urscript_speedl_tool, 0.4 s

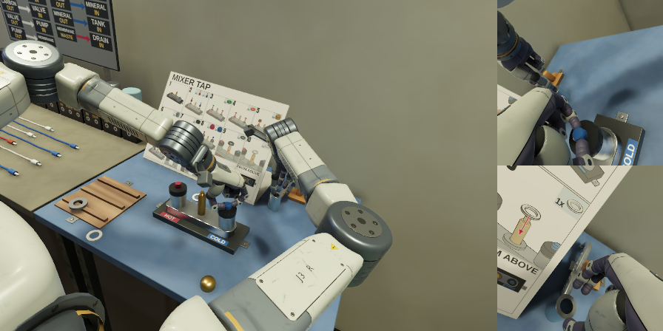R 151 496 686, -6 99 -9, 57 11 82, 40, tips 15 20 124, 24 75 125, 6 74 125, -10 40 67, -21 39 60. L 5 481 551, 3 100 1, -91 3 -41, 6, tips 18 -32 106, 18 -61 108, 7 -45 62, -10 -43 56, -22 -42 51. Base. Camera 576, 7 53 84, 99 -12 0

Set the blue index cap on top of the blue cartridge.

speedl(in_tool([0.000, 0.000, 0.000, 0.00, 0.00, 0.00]), a=5) # right
rq_move(149) # right
set_thumb([0.000, 0.000, 0.000]) # right
set_index([0.000, 0.000, 0.000]) # right
set_middle([0.000, 0.000, 0.000]) # right
set_ring([0.000, 0.000, 0.000]) # right
set_little([0.000, 0.000, 0.000]) # right
speedl(in_tool([0.000, -0.001, -0.041, 0.00, 0.00, 0.00]), a=5) # left
rq_move(213) # left
set_thumb([-0.003, 0.016, 0.001]) # left
set_index([-0.003, -0.022, -0.001]) # left
set_middle([0.000, 0.001, 0.013]) # left
set_ring([0.000, 0.001, 0.010]) # left
set_little([-0.001, 0.003, 0.008]) # left
set_base([0.000, 0.000, 0.000])
